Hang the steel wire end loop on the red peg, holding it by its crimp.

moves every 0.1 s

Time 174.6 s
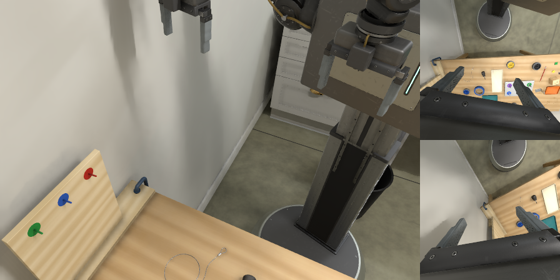C544 R487591426500600500573500432110e498517489 L568593377500600500573500432110e621507341

hold
B500500495
B500500482
R500500501 B500500465
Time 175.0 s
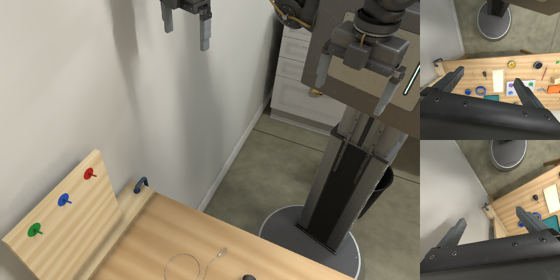C544 R487591429500600500572500430110e499517492 L567594378500600500572500430110e619507341

B500500451
R499500504 B500500440
L499500503 B500500434
B500500432
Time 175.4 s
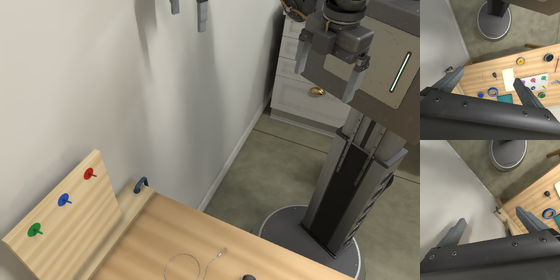C544 R487591452500600500559500419110e510517512 L557594388500600500559500419110e603507342

B500500437
B500500447
B500500460
B500500476
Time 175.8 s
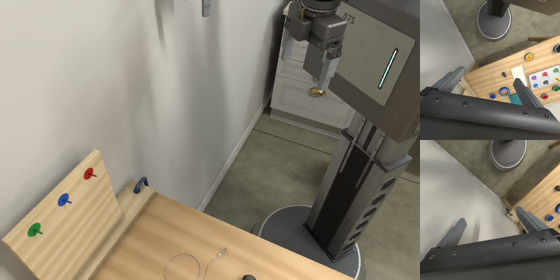C544 R492591475500600500544500410110e524517529 L549594400500600500544500410110e587507346

R500500498
R500500497
L501500497
hold
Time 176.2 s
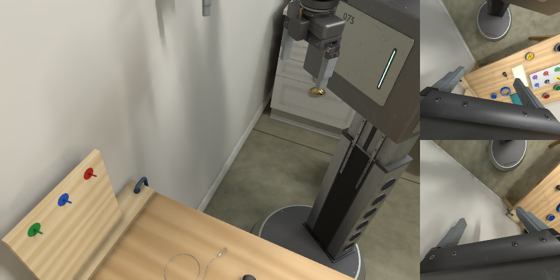C544 R492591475500600500544500410110e525517530 L549594400500600500544500410110e586507347

hold
R500500501
hold
hold
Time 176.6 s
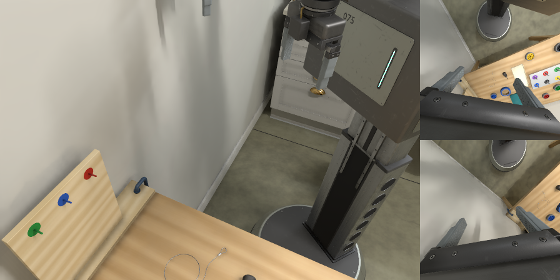C544 R492591475500600500544500410110e525517530 L549594400500600500544500410110e586507346

hold
L497508495500499500490
L492518492500498500481
L487528488500498500500
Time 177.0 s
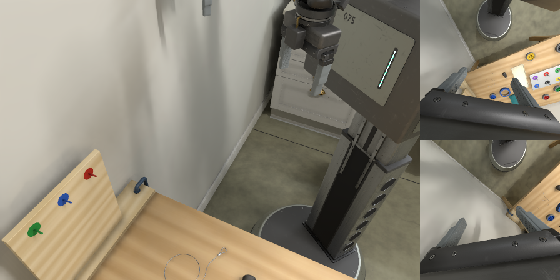C544 R492591475500600500544500410110e525517530 L547599397500600500545500411091e584509345

L484536484500497500484
L482541481500497500500
L480544479500496500491
L480544479500496501500e475525491
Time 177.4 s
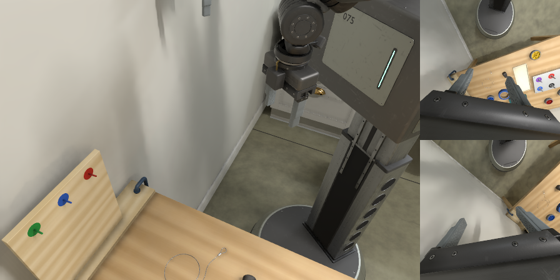C544 R492591475500600500544500410110e525517530 L539617389501600500550500413072e573518341

L481544480500496501491e476526492
L481545480500496501500e477529491
L480545480500496500491
L479544479500496500500
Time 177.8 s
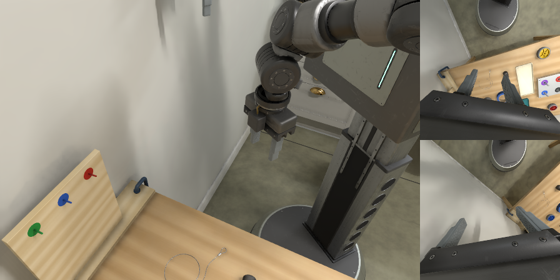C544 R492591475500600500544500410110e525517530 L531636380501600500555500417054e563531337

L479545479500496501491
L480545479500496501500
L481545479500496501491
L480544480500496501500
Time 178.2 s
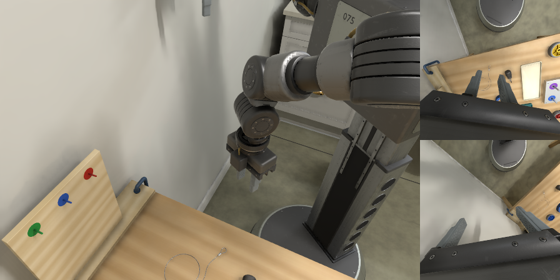C544 R492591475500600500544500410110e525517530 L523653373500600500559500419036e554546333

L480544480500496501490
L480544480500496500500e487534499
L480545480499496500500
L481546481499496501500
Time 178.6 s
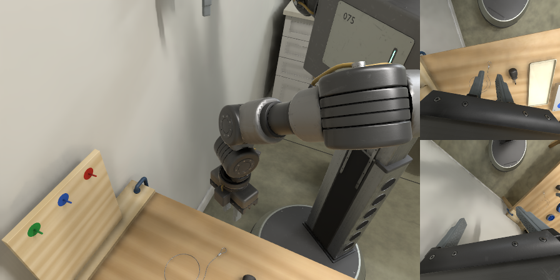C544 R492591475500600500544500410110e525517530 L515673364501600500564499423026e549562332

L482547482500496501500
L485548485500496501500
L488548488500497501500
L491545492500498501500
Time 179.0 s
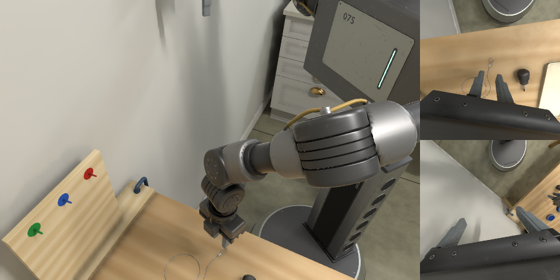C544 R492591475500600500544500410110e525517530 L508694357501600500568499427026e545580333

L494538495
L497528498
L499520500
L500510500
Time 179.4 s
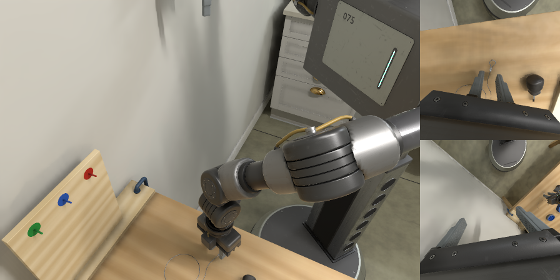C544 R492591475500600500544500410110e525517530 L507707356500600500569500427026e544591335

L500503500
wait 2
L500501500
L500503500
L501505500
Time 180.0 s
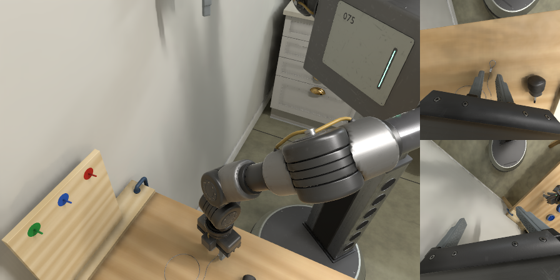C544 R492591475500600500544500410110e525517530 L507708356500600500569500427026e544593335

L501506500
L500506500
L500506500
L500506500
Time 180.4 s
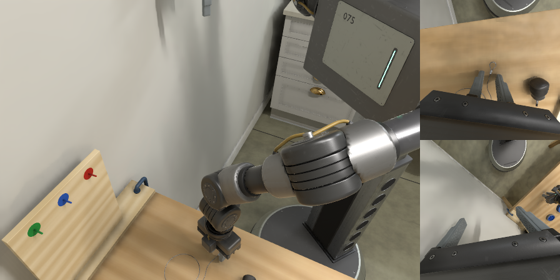C544 R492591475500600500544500410110e525517530 L507711356500600500569500427026e544595336

L500505500
L501505500
L501504500
L500503500
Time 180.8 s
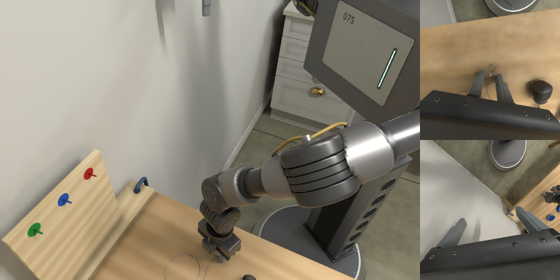C544 R492591475500600500544500410110e525517530 L507713356500600500569500427026e544597336

L500502500
L500500500
hold
hold
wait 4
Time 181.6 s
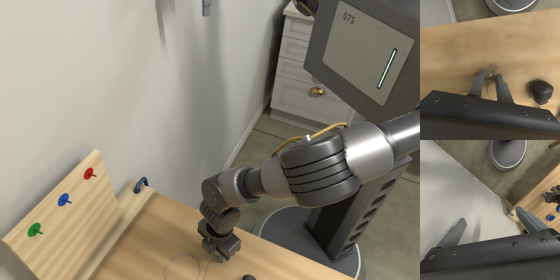C544 R492591475500600500544500410110e525517530 L507713356500600500569500427026e544597336

L500499499500500500474
hold
L500500500
hold
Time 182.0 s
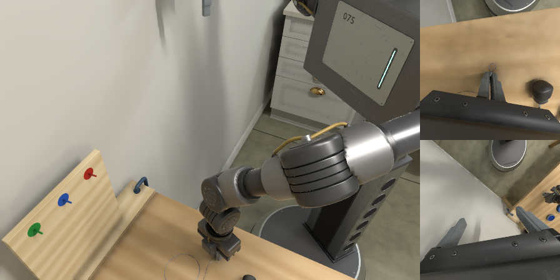C544 R492591475500600500544500410110e525517530 L507713356500600500569500427005e544597336

hold
hold
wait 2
L498491500501499500500
L496481501504497500500
